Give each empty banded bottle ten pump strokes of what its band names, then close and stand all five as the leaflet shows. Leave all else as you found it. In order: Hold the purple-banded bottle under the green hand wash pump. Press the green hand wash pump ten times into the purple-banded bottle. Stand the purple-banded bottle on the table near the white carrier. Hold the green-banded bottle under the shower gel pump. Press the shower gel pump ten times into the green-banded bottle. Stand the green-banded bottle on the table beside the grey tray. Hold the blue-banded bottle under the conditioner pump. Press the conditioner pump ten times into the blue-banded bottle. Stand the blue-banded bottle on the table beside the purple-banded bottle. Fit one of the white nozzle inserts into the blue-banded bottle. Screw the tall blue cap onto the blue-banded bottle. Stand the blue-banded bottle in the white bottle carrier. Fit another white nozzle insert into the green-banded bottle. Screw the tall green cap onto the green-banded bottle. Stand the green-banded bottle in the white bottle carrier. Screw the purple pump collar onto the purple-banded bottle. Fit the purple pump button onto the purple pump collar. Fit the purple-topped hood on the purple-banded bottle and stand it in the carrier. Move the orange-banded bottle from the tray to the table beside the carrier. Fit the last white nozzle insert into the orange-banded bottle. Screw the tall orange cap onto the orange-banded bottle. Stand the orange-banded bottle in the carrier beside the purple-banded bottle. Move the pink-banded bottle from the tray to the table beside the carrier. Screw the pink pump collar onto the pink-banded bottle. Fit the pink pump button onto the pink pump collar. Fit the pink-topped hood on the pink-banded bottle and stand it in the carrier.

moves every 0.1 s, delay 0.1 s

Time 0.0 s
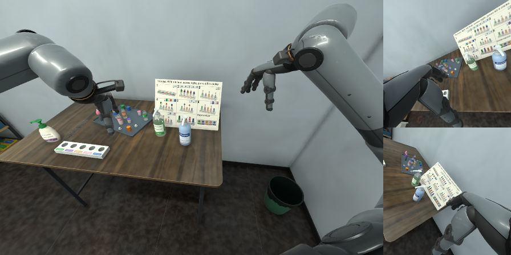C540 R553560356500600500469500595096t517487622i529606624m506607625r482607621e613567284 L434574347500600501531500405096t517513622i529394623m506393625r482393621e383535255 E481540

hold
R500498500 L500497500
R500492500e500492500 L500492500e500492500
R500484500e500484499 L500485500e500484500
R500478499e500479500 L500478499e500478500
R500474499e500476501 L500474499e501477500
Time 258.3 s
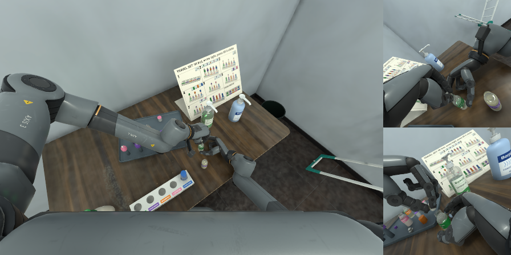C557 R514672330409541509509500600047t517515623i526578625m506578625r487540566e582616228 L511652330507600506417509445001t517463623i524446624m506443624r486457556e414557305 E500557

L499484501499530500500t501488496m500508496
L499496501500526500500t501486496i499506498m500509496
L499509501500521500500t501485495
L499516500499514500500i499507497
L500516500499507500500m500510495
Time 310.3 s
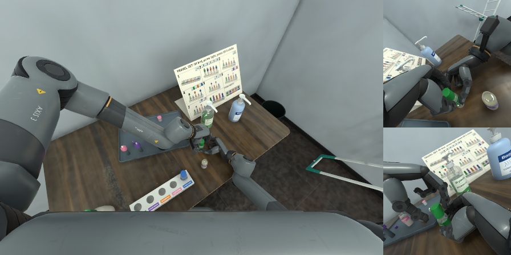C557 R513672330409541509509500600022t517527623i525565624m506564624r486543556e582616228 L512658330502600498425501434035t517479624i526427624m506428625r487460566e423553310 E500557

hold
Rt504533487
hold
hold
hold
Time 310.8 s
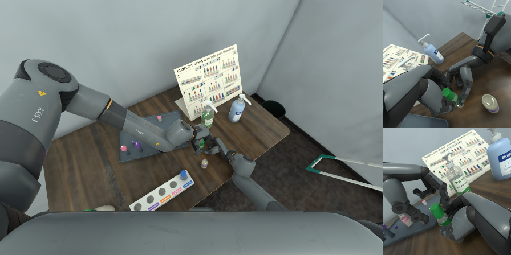C557 R513672330409541509509500600022t517527623i525565624m506564624r486543556e582616228 L512658330502600499428501431035t517479624i526427624m506428625r487460566e423554309 E500557

hold
hold
hold
hold
hold
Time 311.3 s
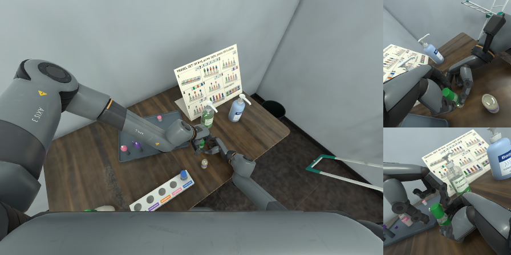C557 R513672330409541509509500600022t517527623i525565624m506564624r486543556e582616228 L512658330502600499428501431035t517479624i526427624m506428625r487460566e423554309 E500557

hold
hold
hold
Rt505542480i498476491m500480491 L501498502t500499500
Rt506544477i498475490m500479490 L502497503t500489498i500504500m500505499r500500499
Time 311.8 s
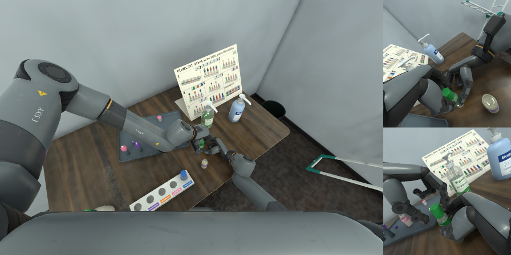C557 R513672330409541509509500600022t517527623i525565624m506564624r486543556e582616228 L512658330502600499428501431035t517479624i526427624m506428625r487460566e423554309 E500557

Rt506545477 L502498503t500497500i500501500m500502500r500500501
Lt500496500i500504500m500505500
L500500500t500503500i500504500m500504500r500500501
Lt500502500m500505500
Li500504500m500504500
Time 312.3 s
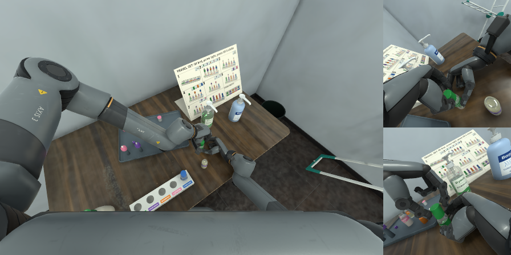C557 R513672330409541509509500600021t516527623i525565624m506564624r486543556e582616228 L513657331502600499428501431025t517474623i525432624m506433624r487460567e423554310 E500557

Li500504500m500504500
Li500504500m500504500
Li500504500m500504500
Li500504500m500505500
Li500504500m500499500
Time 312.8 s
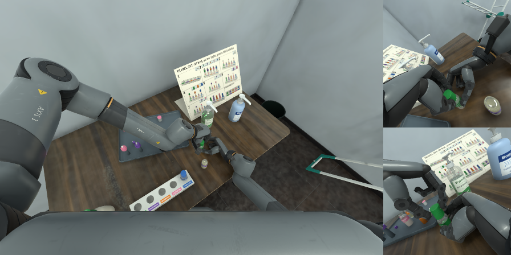C557 R513672330409541509509500600021t515527623i525565624m506564624r486543556e582616228 L513657331502600499428501431021t517476623i525438624m506439625r487460567e423554310 E500557

Li500505500
Lt501491499i500503499m500504499r500500499
Lt502473492i499512495m500514494r500500497
Lt503469489i499514494m500515493
Lt503468487i499516493m500515492r500500497
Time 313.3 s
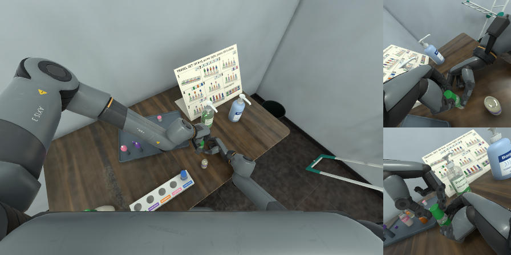C557 R513672330409541509509500600021t515527623i525565624m506564624r486543556e582616228 L513657331502600499428501431016t517473623i525441624m506441624r487460566e423554310 E500557

L500500500500501500500t504467486i499517492m500517491r500500497
Rt509545476i498475489 L500500500500508500500r500500497
L499500500500516500500t504468487r500500497
L499500500500524500500r500500497
L499500501500531500500
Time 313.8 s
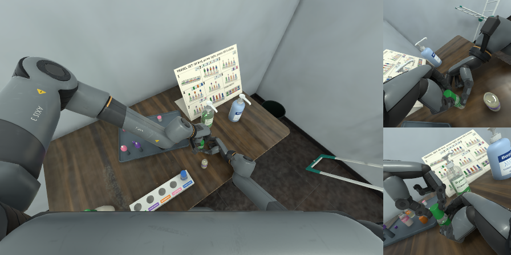C557 R513672330409541509509500600021t516527623i525565624m506564624r486543556e582616228 L512657331502600499420501440014t517472623i525441624m506441624r487460561e423553310 E500557

L499500501499533500500t504464484i498520492m500519490r500499497
L499500501499532500500t504460480i498522490m500521488
L499500500499528500500t504456476i498525488m500523486
L499499500500521500500t503457477r500499499
L500499499500512500500i498526487
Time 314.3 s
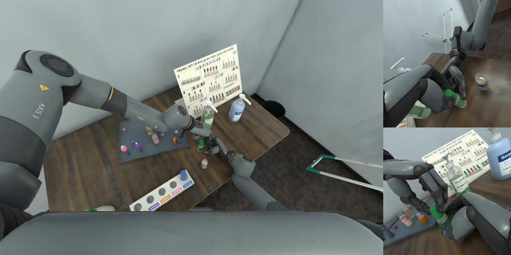C557 R513672330409541509510500600021t518526623i525565624m506563624r486543556e581616228 L512657331501600498400501494013t521470623i525439625m506442624r487459557e426550311 E500557

L500500499t501458478r500498499
Rt505546476i498476490m500482492
hold
Lt499458478
L500500499499501500500
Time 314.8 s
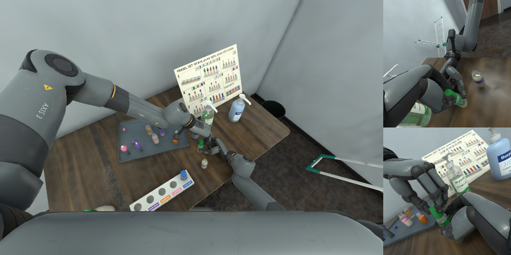C557 R513672330409541509510500599021t519526623i525564624m506562623r486543556e581616228 L512657331501600498400501504013t522470623i525439624m506442624r486457556e428551311 E500557

L500500499499506500500
Rt504547475 L500500500500513500500e506503501
L500499500500519501500
L499500500499522501500t498459478
L499500500499520500500
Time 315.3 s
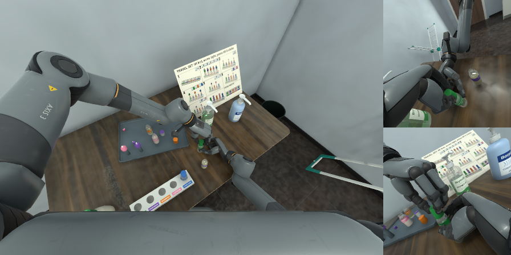C557 R513672330409541509510500599021t518526623i525564624m506562623r486543556e581616228 L512657331500600498402501521013t522470623i525439625m506442624r486457556e431551312 E500557

L500500500500516500500
L500499500500510500500t496459478
hold
hold
hold
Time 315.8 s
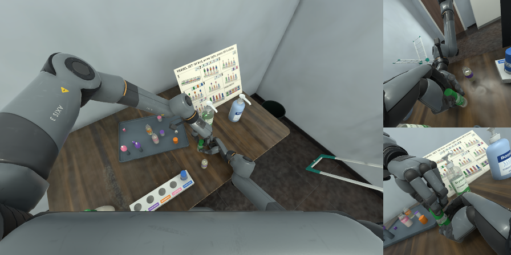C557 R513672330409541510511500599021t517526623i525564624m506563624r486543556e581616228 L512657332500600498409501542013t520470622i525438625m506443624r486457556e435553312 E500557

hold
hold
Lt497459479i498528487
hold
L499500499500497501500
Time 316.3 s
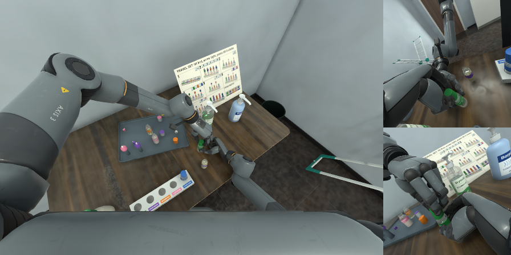C557 R513672330409541510510500599021t518526623i525564624m506563624r486543556e581616228 L512657332500600498409501543013t519470622i525438625m506443624r486457556e435553312 E500557

Rt504546475m500482492 L500500499500484501500
L500499499500477500500
L499499499500486500500
hold
hold
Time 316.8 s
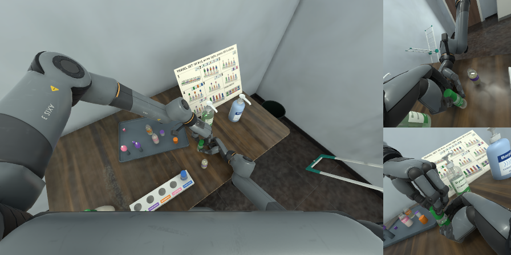C557 R513672330409541509510500599021t516526623i525564624m506563624r486543556e581616228 L512657331501600498402501520013t513470622i525439625m506442625r486457556e430552312 E500557

hold
Lt503467485i498522490m500520488
Lt501486496i499509497m500508496
Lt500501500i500499500m500499500
Li500499500
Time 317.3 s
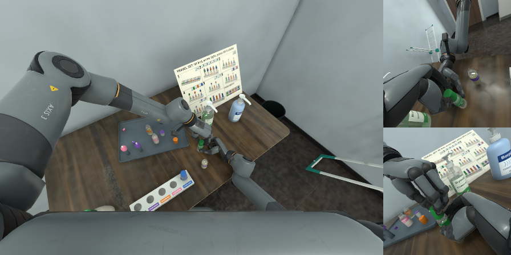C557 R513672330409541509510500599021t516526623i525564624m506563624r486543556e581616228 L512657331500600498402501520014t513470622i525438625m506442625r486457556e430552312 E500557

Lt499501500i500499500m500498500
Rt507545476m500479490 Lt499502500i500499500m500497500
Lt500504500i500497500m500493500r500501501
Lt502509500i501491499m500486499r500501505
Lt503506501i501490499m500488500r500501505
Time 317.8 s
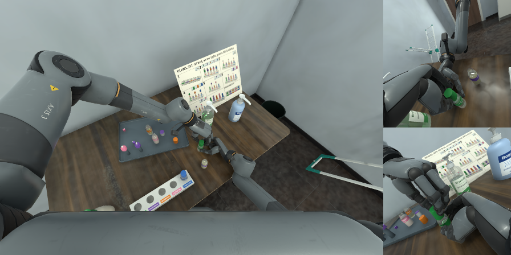C557 R513672330409541509510500600021t514528623i525565624m506564625r486543556e582616228 L512657331500600498402501520022t513474622i525434625m506437625r486457556e430551312 E500557

Li501495499m500494500r500501505
Rt509544477 Lt502501501r500501505
Li500502500m500501500r500501504
Rt507538483i498480492m500483492 Lt501500500r500501504
Rt502515496i499492498m500493498
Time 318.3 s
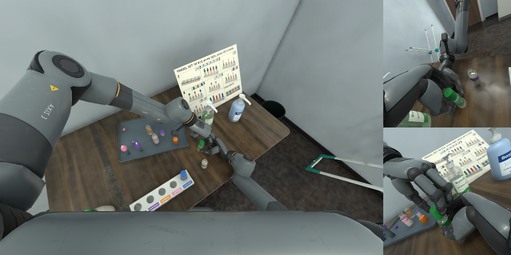C557 R513672330409541509509500600021t514528623i525565624m506564625r486543556e582616228 L512657331500600498402501520037t516480624i526426624m506426624r487459565e430551312 E500557

Rt499500500i500501500m500501500
Rt499499500i500501500m500501500
Rt499499500i500501500m500501500
Rt500499500i500502500m500502500
Rt500495500i500505500m500505500r500500501
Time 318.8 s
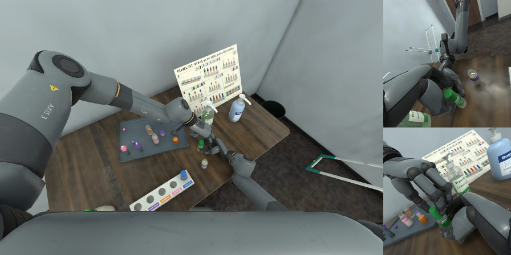C557 R513672330409541509509500600026t514525623i525567625m506566625r486543556e582616228 L512657331500600498402501520036t517480624i526427624m506427624r487460567e430551312 E500557

Rt502490500i501511500m500510500r500499505
Rt502487500i501515500m500513499r500497507
Rt502491500i501510500m500510499r500498507
Ri500504500r500499505
Rm500502500r500500503
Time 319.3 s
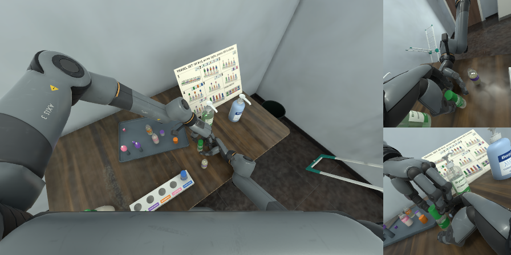C557 R513672330409541509509500600052t516513623i527582625m506580624r487540563e582616228 L512657331500600498402501520036t517480624i526427624m506427624r487460567e430551312 E500557

Rr500500502
hold
hold
hold
hold
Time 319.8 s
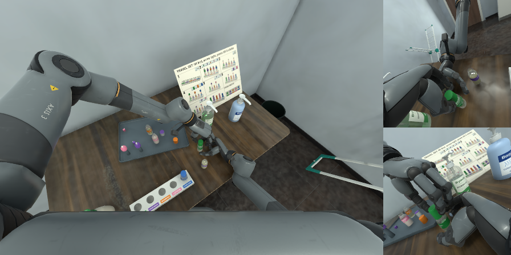C557 R513672330409541509509500600055t516511623i527582625m506582624r487540566e582616228 L512657331500600498402501520036t517480624i526427624m506427624r487460567e430551312 E500557

hold
hold
hold
L499500500
L497500499
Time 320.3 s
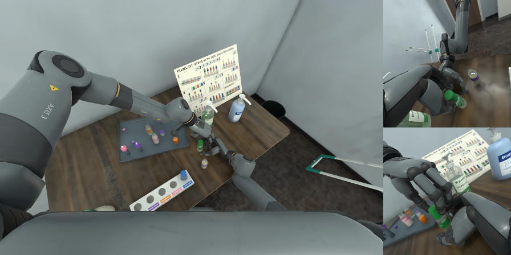C557 R513672330409541509509500600055t516511623i527582625m506582624r487540566e582616228 L512657331500600498402501520036t517480624i526427624m506427624r487460567e430551312 E500557

L496500499
L497500499
hold
hold
Lt500497500i500502500m500502500
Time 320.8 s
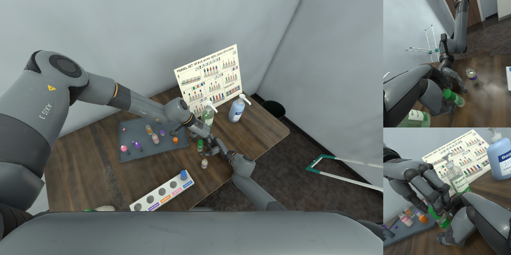C557 R513672330409541509509500600055t516511623i527582625m506582624r487540566e582616228 L511657331500600498402501520036t517480624i526427624m506427624r487460567e429551311 E500557

Lt500495500i500504500m500505500
hold
Lt500496500i500504500m500505500
Lt500496500i500504500m500505500
Lt500496500i500504500m500505500
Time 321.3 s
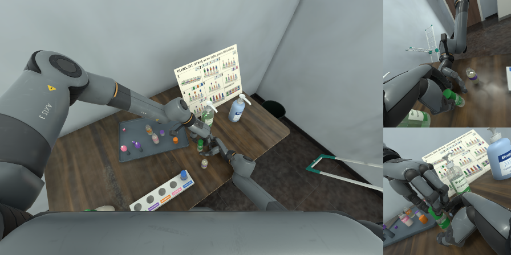C557 R513672330409541509509500600055t516511623i527582625m506582624r487540566e582616228 L511657331500600498402501520027t517475624i525431624m506432624r487460567e429551311 E500557

Lt500496500i500504500m500505500
Lt500496500i500504500m500505500
Lt500501500i500504500m500499500
Li500504501m500499500
Lt501489497i500503499m500505498r500500499
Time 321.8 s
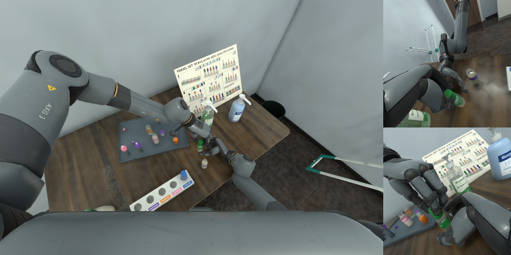C557 R513672330409541509509500600055t516511623i527582625m506582624r487540566e582616228 L511657331500600498402501520019t517472624i525437625m506437625r487460567e429551311 E500557

Lt502480495i500505498m500510497r500500497
Lt501486497i500503498m500507498
Lt501486496i500506498m500508497r500500497
Lt501484495i499508497m500509496r500500497
Lt501483494m500510495r500500497
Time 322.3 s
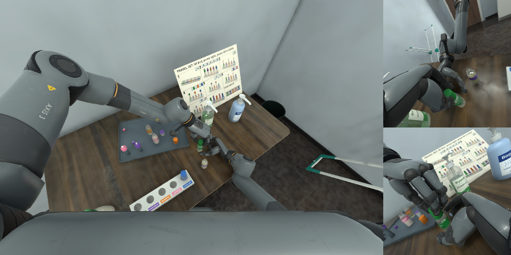C557 R513672330409541509509500600055t516511623i527582625m506582624r487540566e582616228 L511657331500600498402501520016t517470623i525437625m506437625r487460564e429551311 E500557

Lm500510496r500500497
Lr500500497
hold
Lr500499498
hold
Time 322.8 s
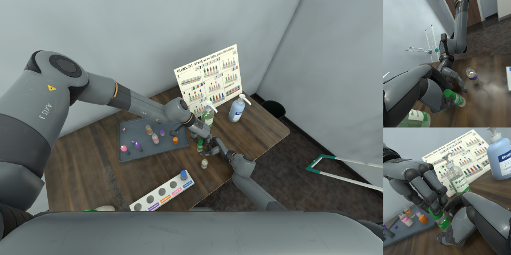C557 R513672330409541509509500600055t516511623i527582625m506582624r487540566e582616228 L511657331500600498402501520015t517469623i525437624m506438625r487460559e429551311 E500557

hold
Lt502483495r500499499
hold
hold
hold
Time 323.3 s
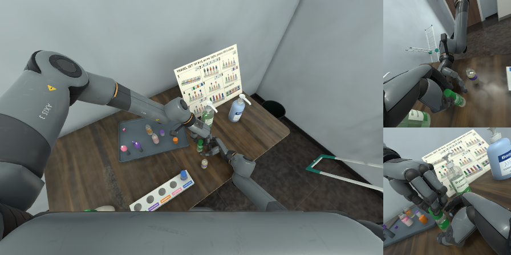C557 R513672330409541509509500600055t516511623i527582625m506582624r487540566e582616228 L511657331500600498402501520015t517469623i525437624m506438625r487458557e429551311 E500557

hold
hold
hold
hold
hold
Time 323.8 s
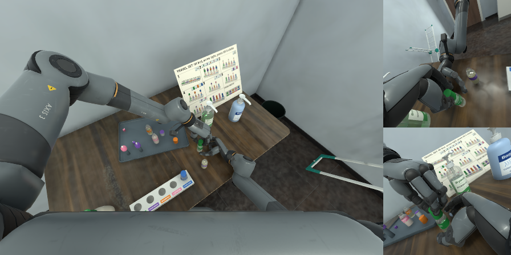C557 R513672330409541509509500600055t516511623i527582625m506582624r487540566e582616228 L511657331500600498402501520015t517469623i525437624m506438625r487458557e429551311 E500557

hold
hold
hold
hold
hold
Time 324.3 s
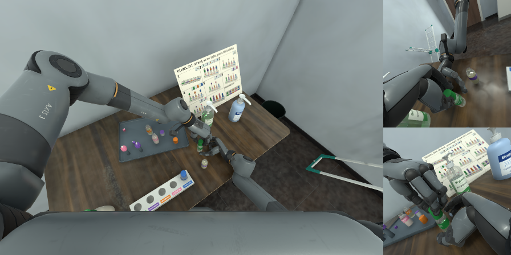C557 R513672330409541509509500600055t516511623i527582625m506582624r487540566e582616228 L511657331500600498402501520015t517469623i525437624m506438625r487458557e429551311 E500557

hold
hold
hold
hold
hold
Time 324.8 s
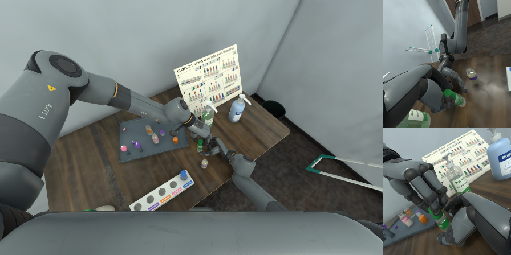C557 R513672330409541509509500600055t516511623i527582625m506582624r487540566e582616228 L511657331500600498402501520015t517469623i525437624m506438625r487458557e429551311 E500557

hold
hold
hold
hold
hold
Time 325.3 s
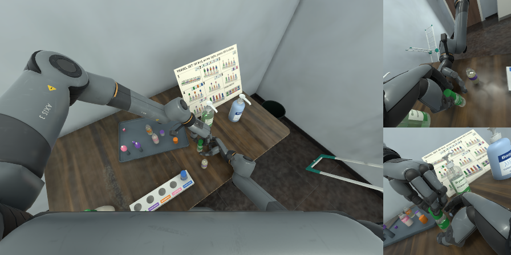C557 R513672330409541509509500600055t516511623i527582625m506582624r487540566e582616228 L511657331500600498402501520015t517469623i525437624m506438625r487458557e429551311 E500557

hold
hold
R507497499 L500494500
R516494498 L500486500
R523491497 L500473500
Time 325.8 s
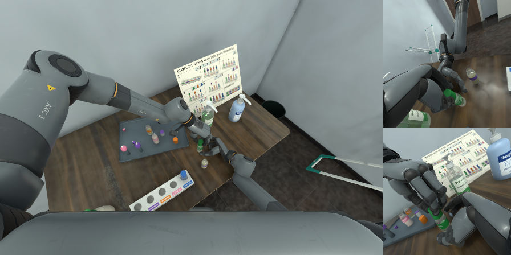C557 R514672330409541509509500600055t516511623i527582625m506582624r487540566e583616228 L511656331500600498402501520015t517469623i525437624m506438625r487458557e429550311 E500557

R525486494 L500463500
R517478487 L500458500t501482494i499509497m500511495r500499499
R507470480e518485477 L500460500t501484495i499508497m500510495
R502463473 L499470500
R501460470 L499482500i499507498m500510496
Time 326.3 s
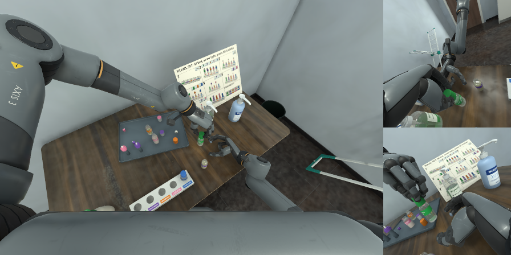C557 R524662324409541509510500600055t516511623i527582625m506582624r487540567e593609221 L511637331500600498402501520015t517470623i525438624m506438624r486457556e426535310 E500557

R500468477 L500492500t501483495
R500480486
R500491494
hold
hold
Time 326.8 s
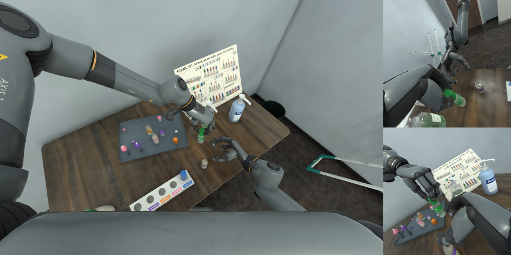C557 R524647314409541509510500600055t516511623i527582625m506582624r487540567e601600211 L511633331500600498402501520015t517470623i525437624m506438624r486457556e426531310 E500557

hold
hold
B491500499
B478500499
B468500501
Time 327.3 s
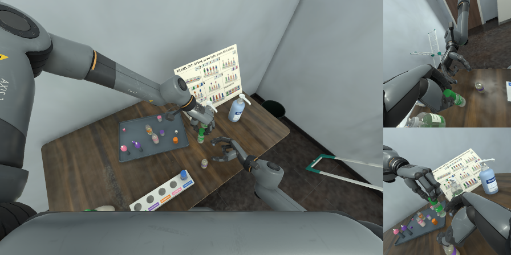C557 R524647313409541509510500600055t516511623i527582625m506582624r487540567e601600210 L511633331500600497402501520015t517470623i525437624m506438624r486457556e426531308 E500557

B467500504
B477500504
hold
hold
hold
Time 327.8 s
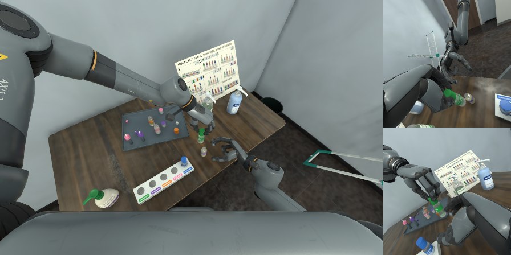C556 R524647315409541509510499600055t516511623i527582625m506582624r487540567e600600214 L511632332500600499402500520015t517470623i525437624m506438624r486457556e426531313 E500557

hold
hold
hold
hold
hold
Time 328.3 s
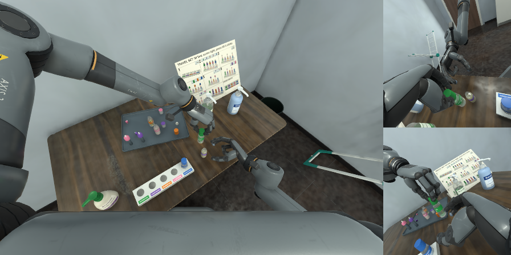C556 R524647314409541509510500600055t516511623i527582625m506582624r487540567e600600212 L511632331500600498402501520015t517470623i525437624m506438624r486457556e426531311 E500557

hold
hold
hold
hold
hold
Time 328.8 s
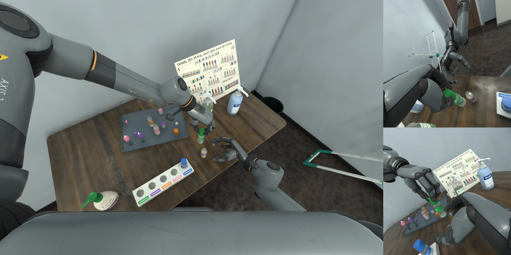C557 R524647314409541509510500600055t516511623i527582625m506582624r487540567e600600211 L511633331500600498402501520015t517470623i525437624m506438624r486457556e426531310 E500557

L492501499500501500500
L481503496500503500500
L464505492500506500500
L449506488500508500500
L442507484500509500500i499509497m500511495
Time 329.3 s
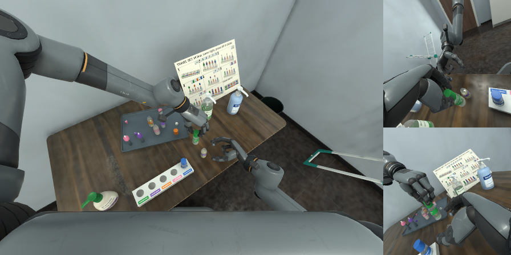C557 R524647314409541509510500600055t516511623i527582625m506582624r487540567e600600211 L502634329500600498403500525015t517470623i525437624m506438624r486457556e419531308 E500557

L440508479499510500500t502480494i499510497m500512495
L446507470499510500500t502477493i499511497m500513494e458505473
L452506461499510500500t502476491i499511496m500514493e458509469
L456506453499510501500e462508466
L459506447499510501500m500514494e464506462
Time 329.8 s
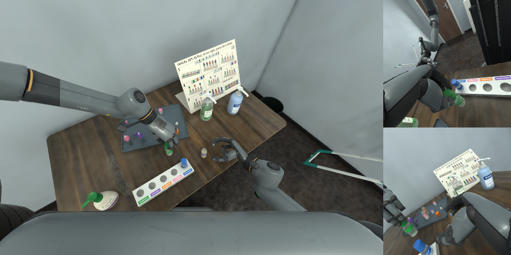C557 R524647314409541509510500600055t516511623i527582625m506582624r487540567e601600211 L472638315500600498409501542015t517469623i525438624m506438624r486457556e397533294 E500557

L461505445499510500500e467506458
L462504445499511500500e470504455
L465505450499510501500e476502457
L469505455499509501500e482500461
L478506468499506501500e489501473
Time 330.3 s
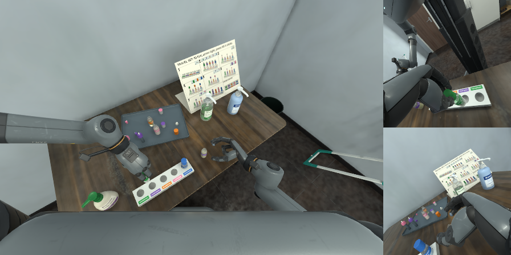C557 R524647314409541509510500600055t516511623i527582625m506582624r487540567e601600211 L450641287500600498419501559015t516469623i525438624m506438624r486457556e379535271 E500557

L487507482499504501500
L495512493499503500500t502480493i499510497m500513494
L499515499500502500500t502484495i500507497m500511495
L500510500
Lm500510495
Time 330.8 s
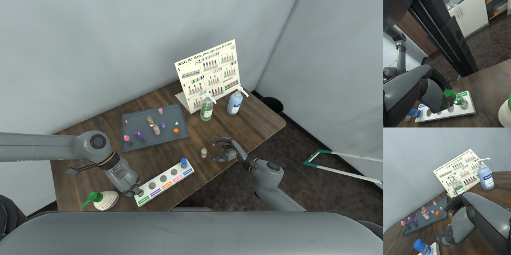C557 R524647314409541509510500600055t516511623i527582625m506582624r487540567e600600211 L443646277499600498424501565015t516470623i525438624m506438624r486457556e376538265 E500557

L500500499i499508498
hold
hold
hold
hold
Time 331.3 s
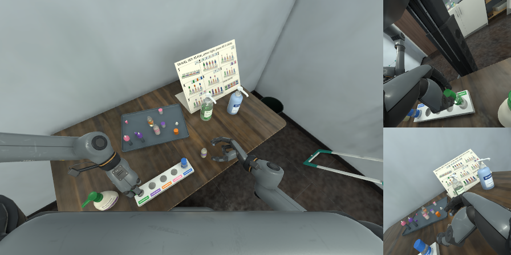C557 R524647314409541509510500600055t516511623i527582625m506582624r487540567e600600211 L443647277499600498424501565015t517470623i525438624m506438624r486457556e376538266 E500557

hold
L500504500501500499500
L500508501502500497500
L499510501
L499510501501500499500
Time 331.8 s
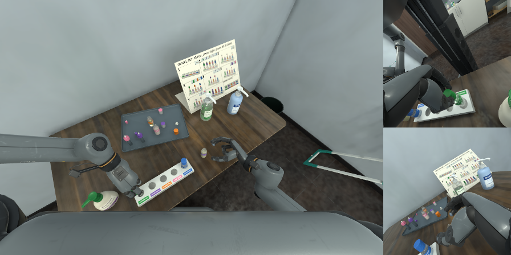C557 R524647314409541509510500600055t516511623i527582625m506582624r487540567e600600211 L443649278501600500424501565015t517470623i525438624m506438624r486457556e376539266 E500557

L500510501
L501508500
L500505500
hold
hold
